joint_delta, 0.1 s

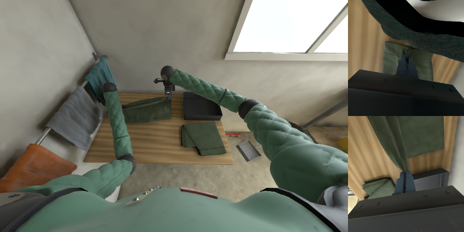R joints 59 21 -69 94 57 -97 -25, 788 39 1005, 9 0 -100, 100 -1 9, 4. L joints 23 2 18 94 -17 -108 65, 774 475 902, 7 22 -97, 100 -1 7, 5. Torso joints 853. Base. Head 0 52. Camera 141 1 1605, 61 0 -79, 0 -100 0

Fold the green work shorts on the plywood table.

R505484500438504517462496 L518502497465496508504501 B500500500
